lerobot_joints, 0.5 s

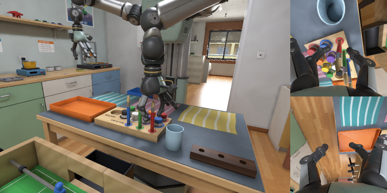R joints 124 56 -132 113 -71 12 44, 479 -339 270, 1 1 -100, -15 99 1, 56, tips 0 -38 145, 23 99 132, 0 36 147, -23 99 132. L joints 87 33 -116 75 -65 5 -61, 578 263 93, -5 2 -100, 96 -26 -5, 41, tips 0 30 145, 23 -101 131, 0 -29 147, -23 -103 129. Torso joints 846. Base. Camera 1013 542 318, -77 -56 -29, -59 80 2
{"right_j1.pos": 124.2, "right_j2.pos": 56.1, "right_j3.pos": -132.0, "right_j4.pos": 113.3, "right_j5.pos": -70.6, "right_j6.pos": 11.7, "right_j7.pos": 43.7, "right_grip.pos": 44, "right_thumb_x.pos": 0.0, "right_thumb_y.pos": -37.6, "right_thumb_z.pos": 145.0, "right_index_x.pos": 23.0, "right_index_y.pos": 99.4, "right_index_z.pos": 132.0, "right_middle_x.pos": 0.0, "right_middle_y.pos": 35.9, "right_middle_z.pos": 146.7, "right_ring_x.pos": -23.0, "right_ring_y.pos": 99.5, "right_ring_z.pos": 132.0, "left_j1.pos": 87.0, "left_j2.pos": 32.6, "left_j3.pos": -115.5, "left_j4.pos": 75.4, "left_j5.pos": -65.5, "left_j6.pos": 5.0, "left_j7.pos": -60.9, "left_grip.pos": 33, "left_thumb_x.pos": 0.0, "left_thumb_y.pos": 30.5, "left_thumb_z.pos": 144.6, "left_index_x.pos": 23.0, "left_index_y.pos": -101.2, "left_index_z.pos": 130.5, "left_middle_x.pos": 0.0, "left_middle_y.pos": -28.6, "left_middle_z.pos": 146.5, "left_ring_x.pos": -23.0, "left_ring_y.pos": -102.7, "left_ring_z.pos": 129.0, "t1.pos": 845.6, "forward.pos": 0.0, "left.pos": 0.0, "turn_left.pos": 0.0}

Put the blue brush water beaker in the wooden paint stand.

{"right_j1.pos": 124.0, "right_j2.pos": 56.2, "right_j3.pos": -132.0, "right_j4.pos": 113.3, "right_j5.pos": -70.5, "right_j6.pos": 11.5, "right_j7.pos": 43.7, "right_grip.pos": 45, "right_thumb_x.pos": 0.0, "right_thumb_y.pos": -38.2, "right_thumb_z.pos": 145.1, "right_index_x.pos": 23.0, "right_index_y.pos": 103.3, "right_index_z.pos": 128.1, "right_middle_x.pos": 0.0, "right_middle_y.pos": 36.2, "right_middle_z.pos": 146.7, "right_ring_x.pos": -23.0, "right_ring_y.pos": 103.3, "right_ring_z.pos": 128.1, "left_j1.pos": 89.0, "left_j2.pos": 32.9, "left_j3.pos": -116.7, "left_j4.pos": 77.1, "left_j5.pos": -65.6, "left_j6.pos": 6.0, "left_j7.pos": -59.8, "left_grip.pos": 48, "left_thumb_x.pos": 0.0, "left_thumb_y.pos": 41.1, "left_thumb_z.pos": 144.6, "left_index_x.pos": 23.0, "left_index_y.pos": -103.1, "left_index_z.pos": 129.4, "left_middle_x.pos": 0.0, "left_middle_y.pos": -39.3, "left_middle_z.pos": 146.5, "left_ring_x.pos": -23.0, "left_ring_y.pos": -102.9, "left_ring_z.pos": 129.4, "t1.pos": 846.8, "forward.pos": -0.1, "left.pos": 0.0, "turn_left.pos": 0.0}
